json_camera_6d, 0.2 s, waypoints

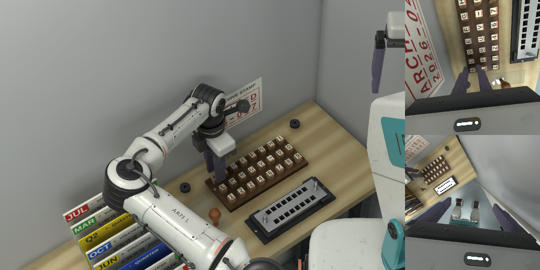R 403 -95 1293, 8 64 76, 99 2 -13, 128. L 33 90 1649, 8 64 77, 55 61 -57, 26. Camera 2149, -9 -64 -76
{"right": {"position": [0.403, -0.095, 1.293], "rotation": [0.098, -0.769, 0.632, 0.992, 0.021, -0.128], "gripper": 0.128}, "left": {"position": [0.033, 0.090, 1.649], "rotation": [0.828, -0.472, 0.301, 0.554, 0.610, -0.567], "gripper": 0.026}}

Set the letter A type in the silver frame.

{"right": {"position": [0.403, -0.095, 1.293], "rotation": [0.098, -0.769, 0.632, 0.992, 0.021, -0.128], "gripper": 0.128}, "left": {"position": [0.034, 0.097, 1.657], "rotation": [0.828, -0.473, 0.301, 0.554, 0.610, -0.566], "gripper": 0.026}}
